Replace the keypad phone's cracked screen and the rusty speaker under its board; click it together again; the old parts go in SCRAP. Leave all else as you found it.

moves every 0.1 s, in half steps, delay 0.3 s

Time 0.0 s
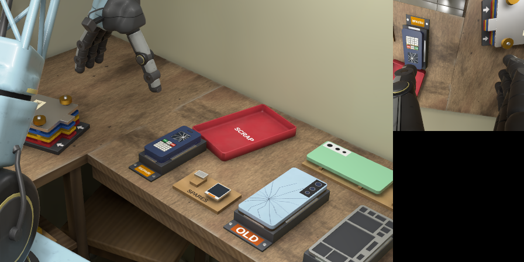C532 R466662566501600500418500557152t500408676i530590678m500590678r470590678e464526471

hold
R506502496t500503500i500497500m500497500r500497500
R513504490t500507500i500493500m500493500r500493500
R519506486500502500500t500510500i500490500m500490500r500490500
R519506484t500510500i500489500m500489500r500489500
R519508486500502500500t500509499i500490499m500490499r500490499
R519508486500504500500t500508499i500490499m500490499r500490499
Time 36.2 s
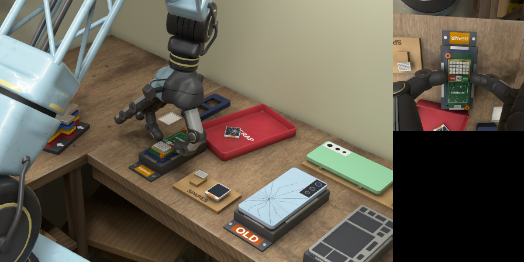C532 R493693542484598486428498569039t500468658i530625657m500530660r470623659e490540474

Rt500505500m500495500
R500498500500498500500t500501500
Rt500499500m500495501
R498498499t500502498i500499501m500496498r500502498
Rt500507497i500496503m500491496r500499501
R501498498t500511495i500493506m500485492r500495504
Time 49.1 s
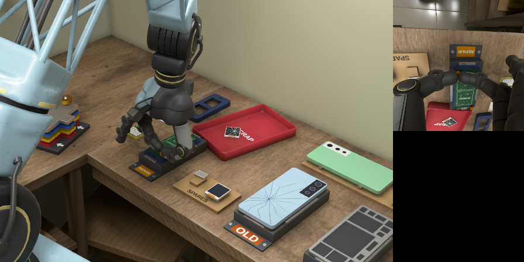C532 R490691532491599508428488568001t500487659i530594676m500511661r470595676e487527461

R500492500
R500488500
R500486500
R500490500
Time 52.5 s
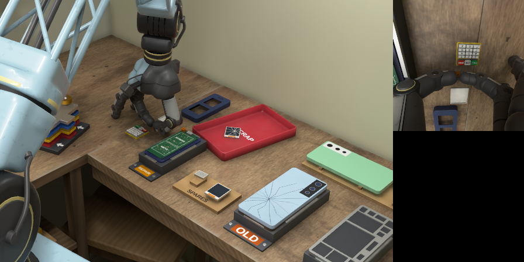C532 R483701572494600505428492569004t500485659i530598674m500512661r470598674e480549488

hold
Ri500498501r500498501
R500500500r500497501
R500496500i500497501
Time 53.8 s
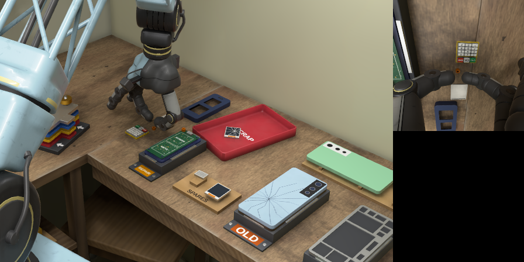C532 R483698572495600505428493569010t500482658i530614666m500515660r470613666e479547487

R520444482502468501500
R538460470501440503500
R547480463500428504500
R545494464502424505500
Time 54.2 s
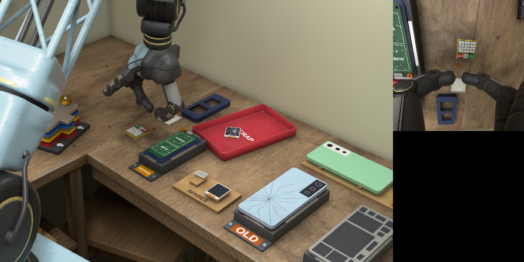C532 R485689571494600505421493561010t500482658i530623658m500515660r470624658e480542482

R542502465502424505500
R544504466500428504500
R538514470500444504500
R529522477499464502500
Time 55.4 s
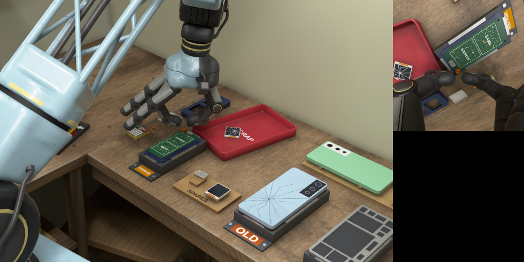C532 R501691558488599498403488480010t500482658i530624657m500515660r470624657e504547471

hold
hold
hold
hold
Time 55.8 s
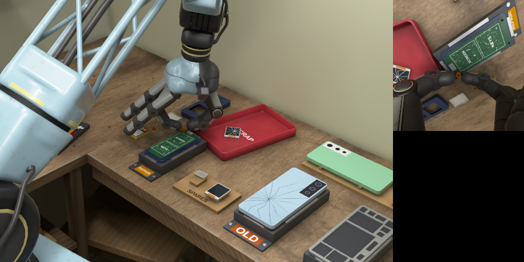C532 R501693558488599498403488480010t500482658i530624657m500515660r470624657e505548472

Rt500503500m500497500
Rt500505500m500495500
hold
Rt500504500m500495500
Rt500504500m500495500
Rt500503498i500499501m500493496
Rt500512491i500494505m500479485r500497503
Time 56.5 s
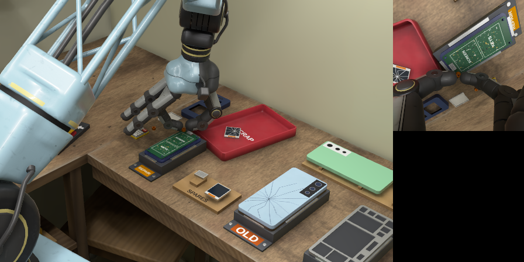C532 R501693558488599498403488480003t500486658i530624657m500512660r470624657e505548472

Rt500520484i500493506m500467472r500493506
Rt500523482i500492506m500464468r500491508
Rt500524482i500492506m500463468r500492507
Ri500492506m500462468r500492506
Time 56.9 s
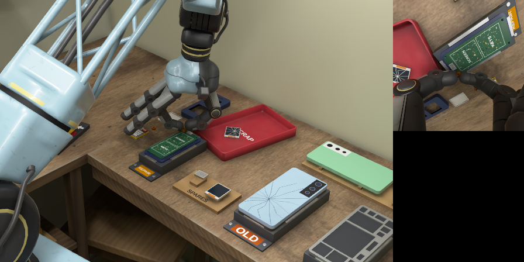C532 R501693558488599498403488480001t500486658i530621660m500511661r470623659e505548472

Ri500492505r500493505
Rt500524481i500492505r500495504
R500500500i500492505r500494504
Ri500492505m500463467r500497502
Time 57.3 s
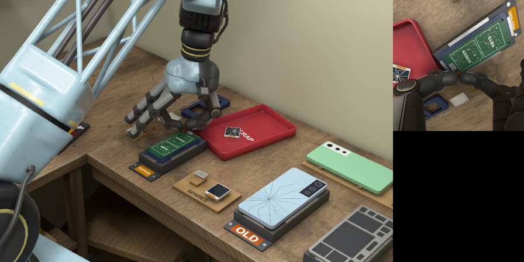C532 R501693558488599498403488480001t500487658i530613666m500511661r470614666e505548472

Ri500492505
hold
R500498500
hold
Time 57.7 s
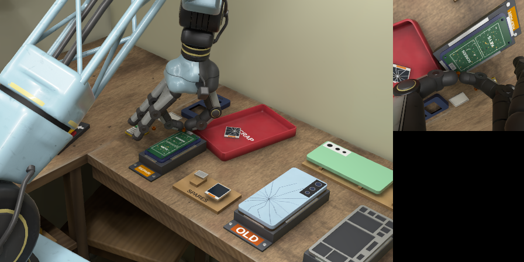C532 R501693558488599498403488480001t500487658i530603673m500511661r470605672e505548472

hold
hold
hold
hold
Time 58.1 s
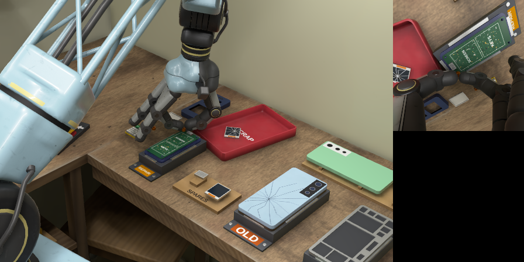C532 R501692558488599498403488480001t500487659i530598675m500511661r470605672e505548472

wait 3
R502498501
hold
hold
R501500498
hold
hold
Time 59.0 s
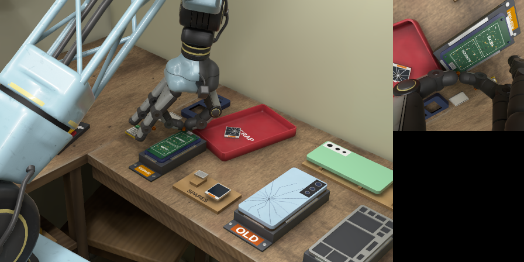C532 R501692558488599498403488480001t500487659i530598675m500511661r470605672e505548471

hold
R500498500
R500496500
hold
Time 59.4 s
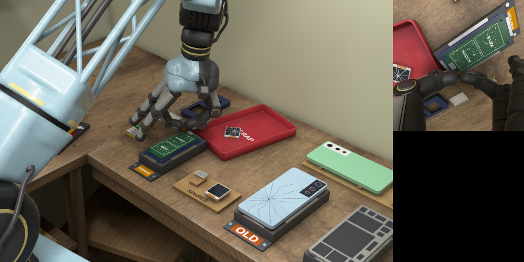C532 R501692558488599498403488480001t500487659i530598675m500511661r470605672e505548471

R502496501
R500496500
R500496500
R498496499
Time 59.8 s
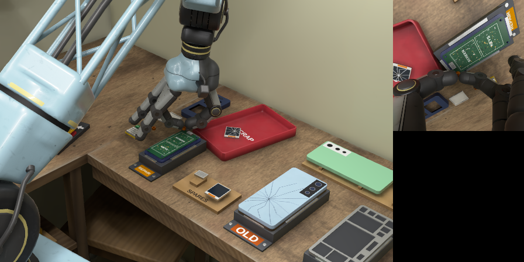C532 R501692558488599498403488480000t500486659i530598675m500510661r470605672e504548471

R500496500
R500494500
R500492500
R500488500
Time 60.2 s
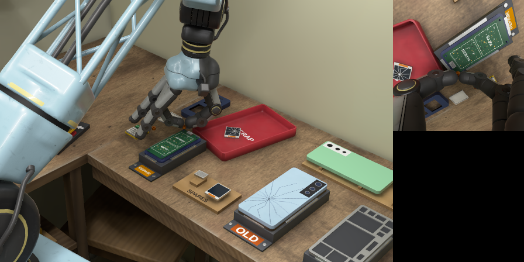C532 R501691558488599498403488480000t500486659i530598675m500510661r470605672e504547471

R501486498
R500490500
hold
hold
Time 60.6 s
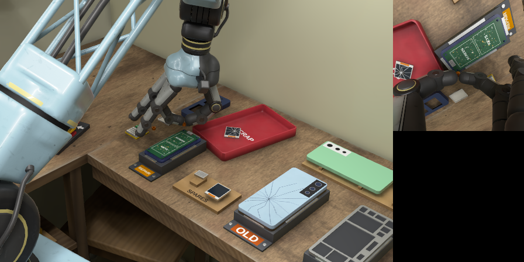C532 R501689558488599498403488480000t500486659i530598675m500510661r470605672e504546470

hold
R486496518500520500500t500524481i500499500m500465470
R470494537499544497500t500521484i500498501m500468475r500502499
R462494545498562495500t500518486i500496502m500473479r500500499
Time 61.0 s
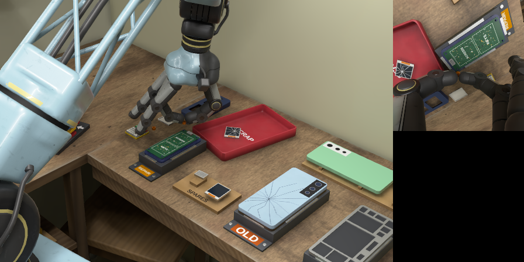C532 R501688558488599498403488480000t500486659i530598675m500510661r470605672e504546470

R463498543498572495500t500515489i500494502m500477484r500499501
R468502543500576496500t500512491i500495502m500482488r500497501
R468508543500576496500t500509494m500488493r500494503
R469530539499566497500t500507495i500498500m500490494r500497502
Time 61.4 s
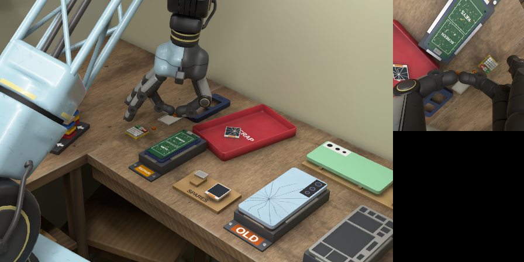C532 R494687566490600501403490522000t500486659i530594677m500510661r470604672e493544476

R474552533499552497500t500506495i500500499m500492495r500497502
R485562520499530497500t500506496i500502499r500499500
R493552506t500505496m500493496r500502498
R501532498m500493496r500502498
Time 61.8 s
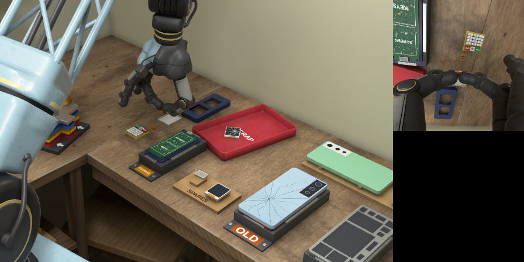C532 R487693575494600505425493566001t500486659i530590678m500510661r470601674e482547486

R503512499i500501499r500499500
Ri500501500m500494496r500496502
Rt500504497i500501500r500496502
Ri500502500
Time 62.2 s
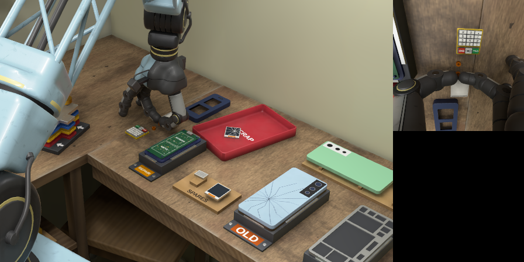C532 R487700576495600505428493569001t500486659i530594676m500510661r470601673e481551489

Ri500501499m500494497
Rt500503498m500496498r500499500
Rt500501499i500499500m500498499r500499500
Rt500499500m500501500r500501500
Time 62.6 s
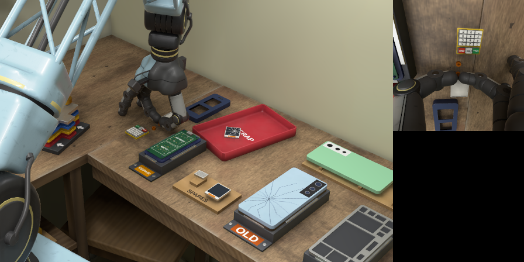C532 R487701576494600505428492569001t500486658i530597675m500510661r470598675e482551489

Ri500499501r500500501
Rt500499500m500502500
Rt500498500m500502500r500499500
Rt500496500m500504500r500501499
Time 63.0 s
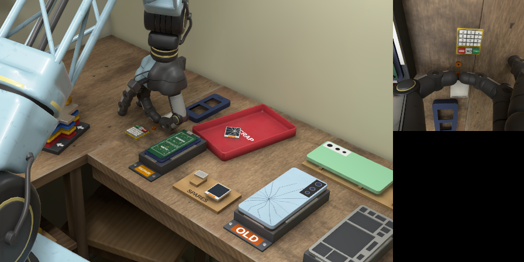C532 R487701576495600505428492569001t500486658i530597675m500511661r470599674e482551489

Rm500504500r500501499
Rr500499500
Ri500498501r500498501
hold
R498500499
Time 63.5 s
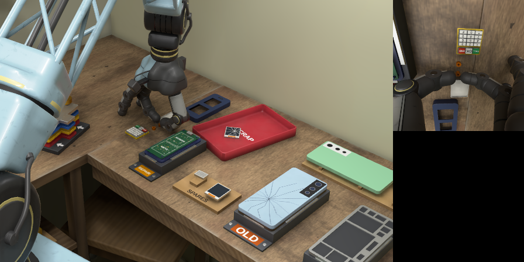C532 R487701576495600505428492569009t500482658i530598675m500515661r470600674e482551489

R498496499i500497501
R500486500r500498501
R500480500i500498501r500499500
R500484500i500510495r500509495
Ri500517491m500500499r500516490
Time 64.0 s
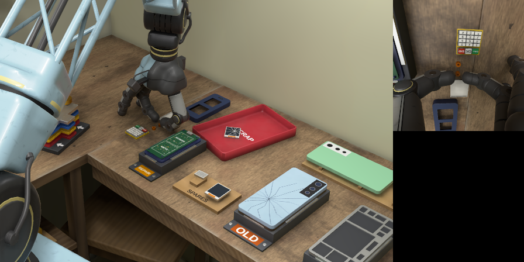C532 R486700576495600505428493569011t500482658i530596676m500516661r470599675e482551489

Ri500517490r500516490
Ri500516489r500515489
R500494500t500499500i500514489m500502500r500511492
R500476500t500495500i500511491m500505500r500508494
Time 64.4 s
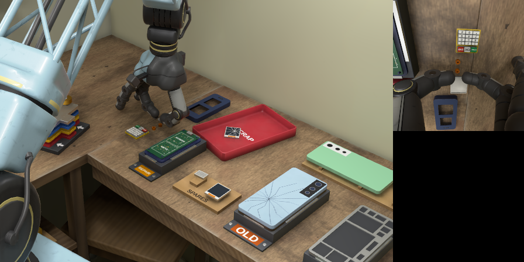C532 R486698576495600505428493569011t500482658i530609669m500516660r470611667e481549488

R501456496t500492500i500507494m500508500r500506496
R505450483t500489500i500504497m500510500r500504497
R508456469498500499500t500488500m500511500
R514472456t500488501m500511500
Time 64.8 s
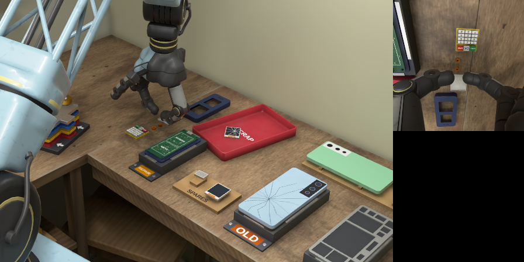C532 R487693576495600505428493569018t500478658i530622658m500520660r470622659e480547486

R515486446496500499500m500508500
R516496440497500497500
R516498440497500497500t500498500
R516500440495500496500t500499499
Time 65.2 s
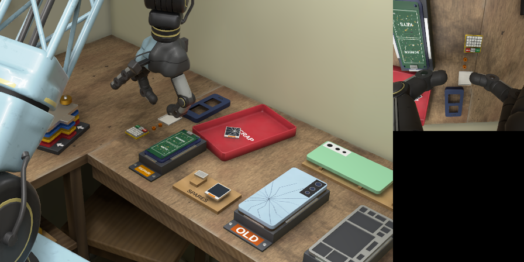C532 R489686567496600504428495569043t500466659i530625657m500532660r470625657e480539479

R517502442
R514506443497500497500
R516512444496500499500
R512526460496500499500
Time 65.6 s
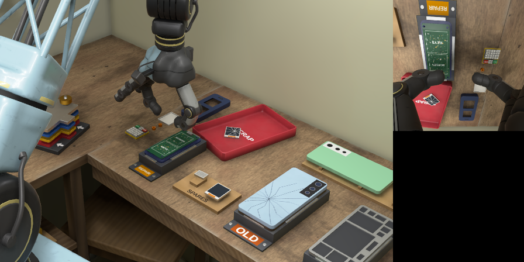C532 R493686554499600502427498569047t500464658i530625657m500534660r470625657e480534473

R506534479
R499528491
R499516497
R500508500
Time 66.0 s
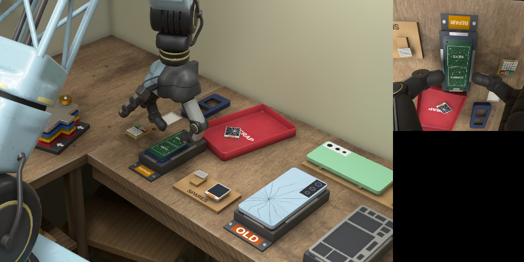C532 R496690545500600500427500569047t500464658i530625657m500534660r470625657e481532471

R500506500
hold
hold
hold
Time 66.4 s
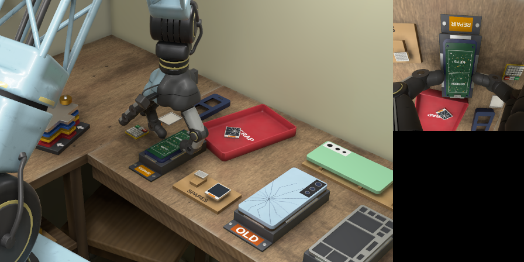C532 R495694545500600500427500569047t500464658i530625657m500534660r470625657e482535473

R502500501t500502500m500496500
Rt500504500m500495500e494500504
R502500501m500495500
Rm500495500
Rt500505500m500495500
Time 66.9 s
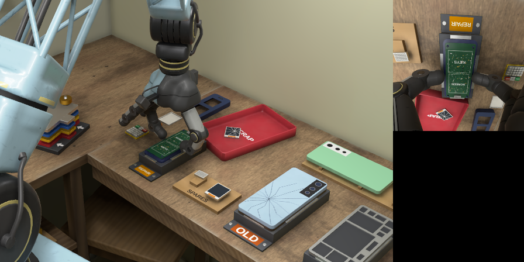C532 R496694545500600500427500569045t500464658i530625657m500532660r470625657e482535473

R500500500t500505500m500499500
Rt500501500m500498499
Rt500502499i500495505m500496498r500497503
R500500500i500493506r500495504
R500496500i500493506r500494505
R500492500i500495504r500495504
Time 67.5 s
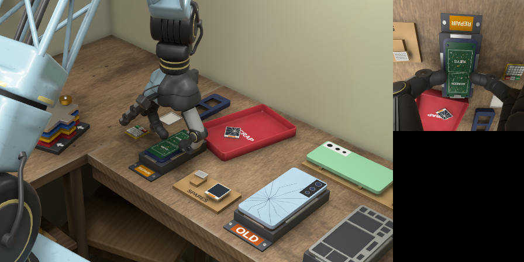C532 R496694545500600500427500569039t500468659i530625657m500530661r470625657e481535474

R500488500i500495504r500494505
R500482500
R500480500
R500486500r500499500
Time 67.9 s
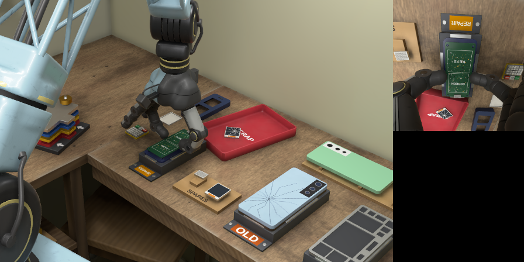C532 R496693545500600500427500569039t500468659i530617663m500529660r470618662e481534473

hold
hold
R487490521r500497502
R471482544
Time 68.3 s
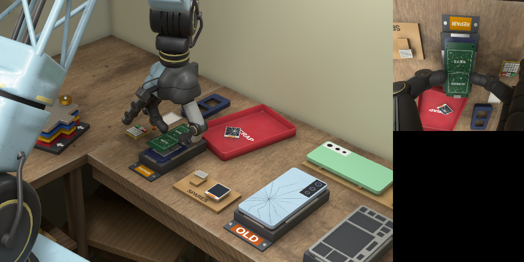C532 R495690545500600500427500569038t500468659i530614666m500529660r470614666e480532471

R454486570
R445496588m500497499r500499501
R440502594i500500499r500501500
R440500594r500501499
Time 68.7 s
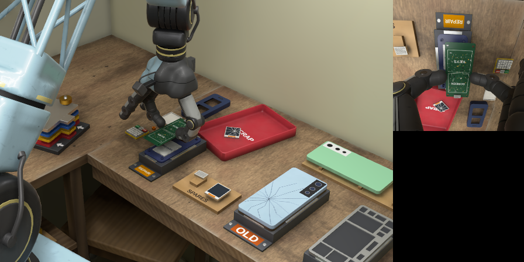C532 R491687551500600500427500569038t500468659i530614666m500529660r470612667e477534475

R440500594i500499500
R442508591r500501499
R453536574
R468560552
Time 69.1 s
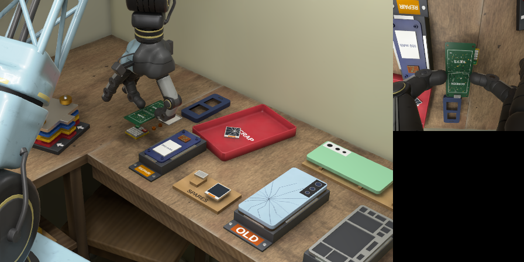C532 R480687569500600499427500569038t500468659i530613666m500529660r470612667e472540484

R485568526
R495556507
R501532498
R501512498
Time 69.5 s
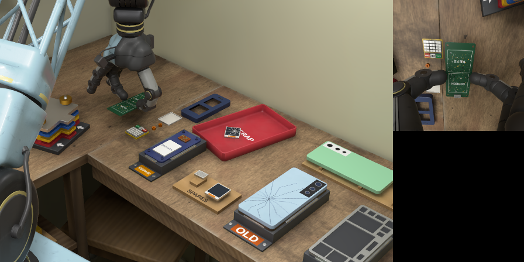C532 R469696586500600499427501569038t500468659i530613666m500529660r470613666e467554497

hold
hold
hold
Rt500501499m500498499
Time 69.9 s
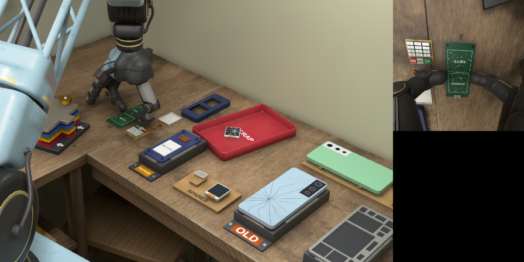C532 R469702586499600501427499569038t500468659i530614665m500529660r470615665e468556498

Rt500501500i500500501m500499500r500499500
Rt500499500i500500501m500501500r500501500
Ri500499500r500501500
Rt500498500i500496502m500502500r500499501
Rt500497500m500502500r500501499
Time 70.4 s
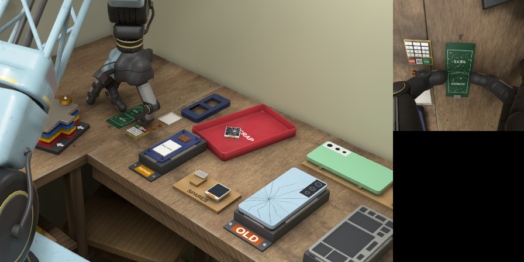C532 R469702586499600501427498569039t500468658i530614665m500529660r470615665e468556498

Rt500494502i500499500m500506501r500500499
Ri500504497r500502498
Ri500508494m500504501r500504496
Ri500510493r500507494
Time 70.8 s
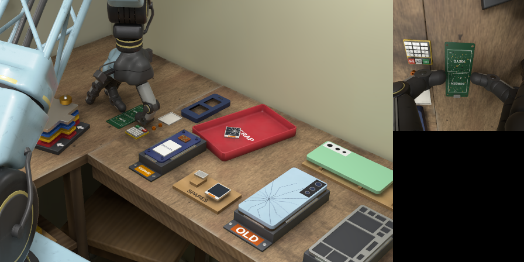C532 R469702586499600501427499569042t500466658i530615665m500531661r470617664e468556498

Rt500496502
R501500498m500501501r500504497
R501494498
R501484498t500496502m500501501r500501499
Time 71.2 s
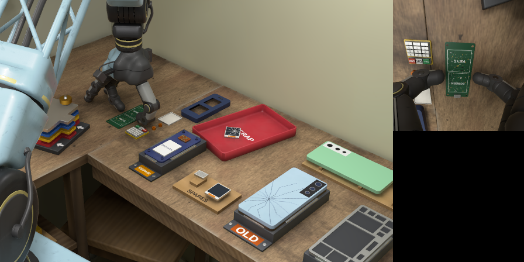C532 R469702586500600500427500569048t500464659i530622660m500535661r470620660e467556498

R501480498t500498500
R501486498t500501499
hold
Rt500502499
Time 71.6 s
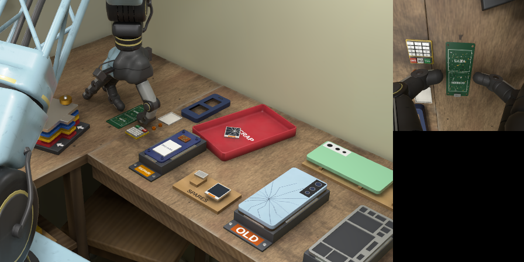C532 R469700586500600500427500569052t500461661i530625657m500536662r470624657e467556498

hold
R502484501t500504498m500496498
R502458501t500507498m500493498
R513440484t500510498m500490498
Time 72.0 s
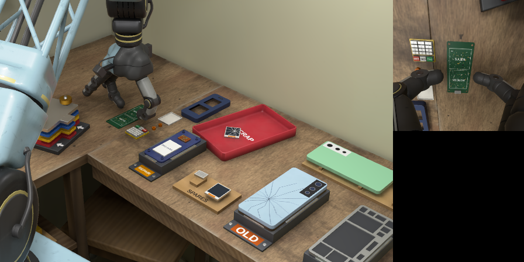C532 R469699586500600500427500569051t500462660i530625657m500536662r470624657e467555497

R536442459497500503500t500510499m500494499
R558462437493500506500m500494500
R570484427492500510500t500501500m500499500
R573496422489500511500t500505498i500497503m500490496r500497503
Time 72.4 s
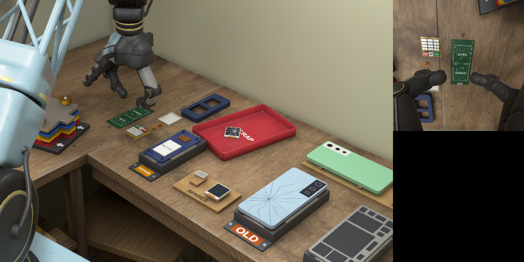C532 R472688582500600499427500569034t500470658i530625657m500528660r470624657e469547491

R575500420489500511500t500498500i500499500m500498500r500501500
R573502422490500509500t500502500m500498500
R572502423492500510500t500505498i500499501m500491497r500498502
R560510436493500508500t500500501i500503497m500501501r500499500
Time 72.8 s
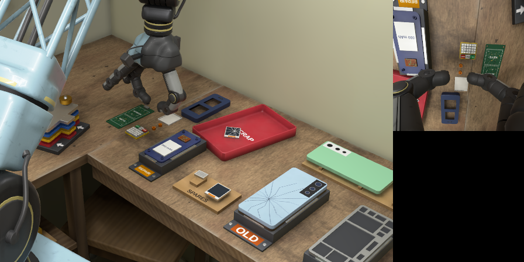C532 R488686566493600493427500569024t500474657i530624658m500521658r470624658e481543482

R541522456t500500501i500503497m500502501r500500499
R520524478i500504496r500502498
R506514490497500501500i500505496
R501504496i500505496r500501500
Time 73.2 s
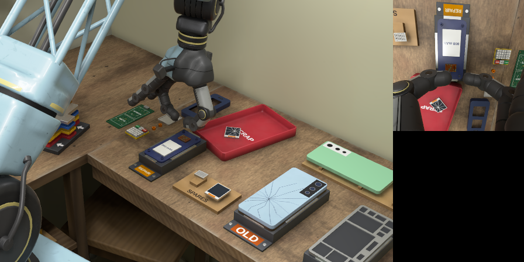C532 R500688552488599489427499568022t500475657i530621661m500520659r470623658e490542477

Ri500505496
Ri500501499
hold
hold
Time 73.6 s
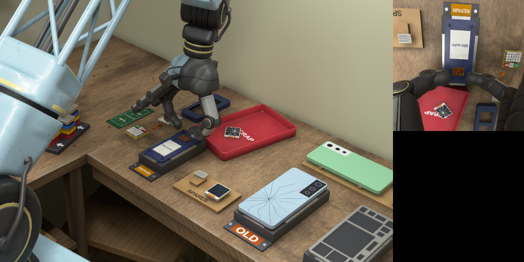C532 R501690551487598488427499568025t500475658i530624658m500523660r470626656e491543477

R500510500
R500518500
R501520498
R501514498
R500508500
